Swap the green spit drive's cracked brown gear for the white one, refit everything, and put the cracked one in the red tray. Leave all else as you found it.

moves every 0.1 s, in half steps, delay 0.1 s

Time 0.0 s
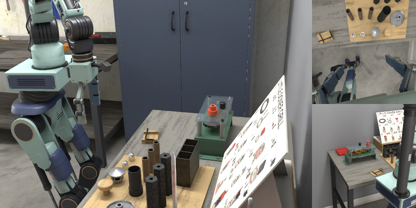C522 R441616517500600500487500401138e402487569

hold
R500492500500504500500
R500480500500512500500
R506462508500522500500
R512444519500534500460
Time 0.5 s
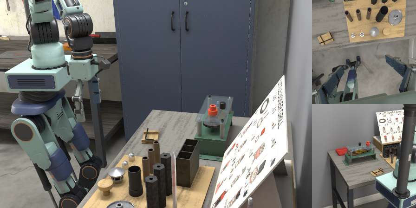C522 R441613518500600500480500402138e401486570

R519446532500546500460
R525462543500556500460
R537480557501560501460
R545492569501560501460
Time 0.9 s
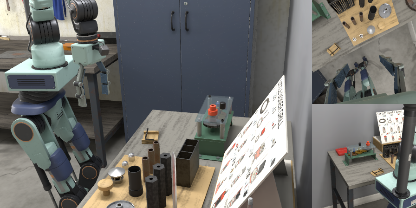C522 R446603526500600499446500416101e401481580

R551498580500560500460
R554500586500562500460
R555500587501562499460
R555500587501562499469
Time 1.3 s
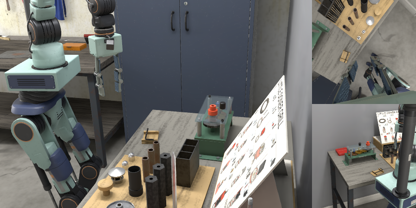C522 R457602543500600499414499449042e404479588

R554500586501560501500
R555500587501562501500
R555502587501562499500
R555500587501562499500
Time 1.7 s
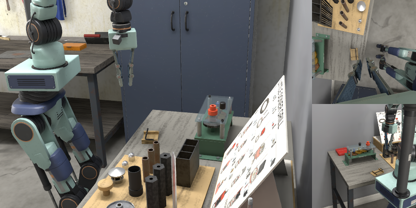C522 R469602562499600499400499492019e408479595

R554500589501562499500
R555500587500562500500
R555500587500562500500e526508516
R555500587501562499500e529508516
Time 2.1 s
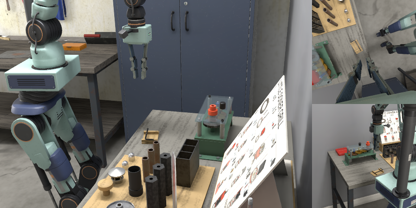C522 R481602582499600499407500537019e414479600

R554500586501562499500
R554500586501560499500
R554500583500558500500
R549500576500554500500
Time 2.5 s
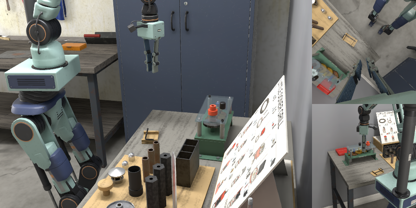C522 R493602601500600500433500575019e421482605

R536500558501542499500
R522500537500528497500
R512500519501516499500
hold
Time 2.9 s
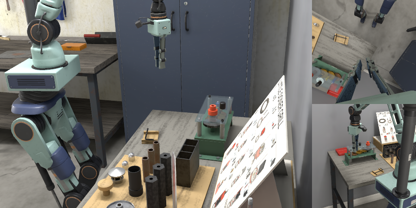C522 R500602612500600500456500590019e427484610

hold
hold
hold
B504499500
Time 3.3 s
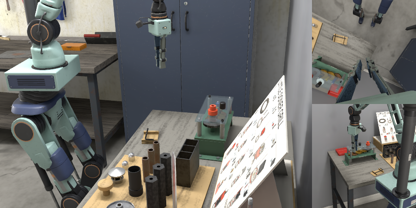C522 R500602612500600501457499590019e427485611

R500500500 B513495500
B526489500
B538484500
B547480500
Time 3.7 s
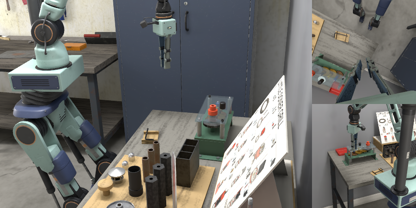C522 R507602609500600500457500590019e432484608

B553478500
B556477500
B555477500
B552479500
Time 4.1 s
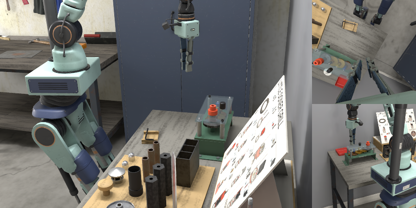C522 R529602596500600501457499590019e453484595

B546481500
B536485500
B524490500
B511496500
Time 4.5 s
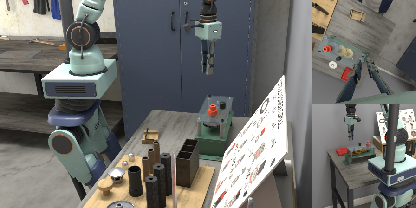C522 R547603585500600501457499590019e472485584

R497498503499500499500
hold
hold
hold
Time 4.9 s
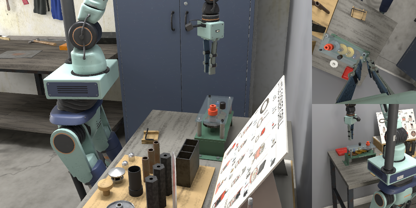C522 R548602585500600500457500590019e475484583

hold
hold
R504502498500514500500
R508504497500528500500
R510508495500530500500
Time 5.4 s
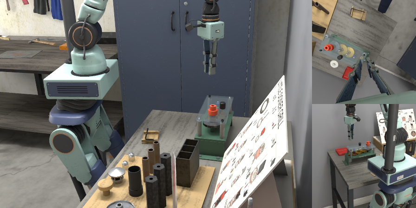C522 R548602585500600500461500592019e475485583

R507512496499524501500
R503520497499514501500
R501524501
R500516500
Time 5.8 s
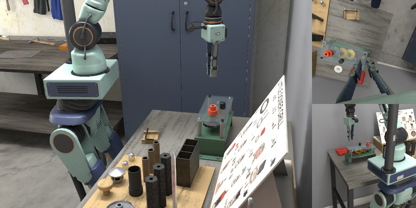C522 R550605584500600500478500598019e478486584

hold
R500502500
hold
hold
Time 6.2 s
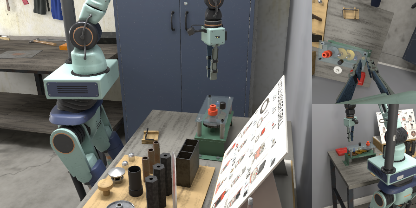C522 R550607584500600500478500598019e479487584

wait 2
R497508500
R497520500500502500500
R497534503500504500500e513510515
R497540503500504500500e518512522
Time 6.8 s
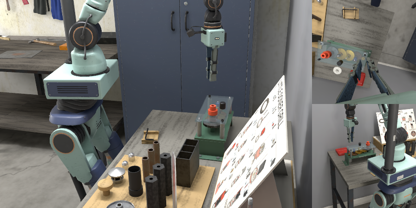C522 R550610584500600500479500598019e480487584

R496544504500504500500e519514523
R496546502e522516523
R496546502500504500500e522516523
R496542502e521516522
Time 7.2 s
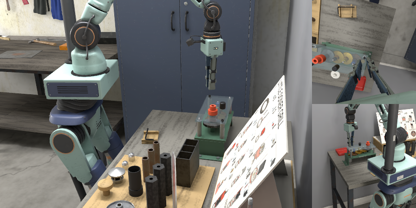C522 R549619585499600500481500598019e484491589

R496534502500504500500e516514518
R499522501e509510514
hold
R500504500500500500481
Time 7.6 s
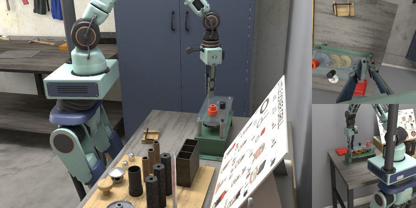C522 R548626585499600500484500599019e488494593

hold
R500502500
hold
hold
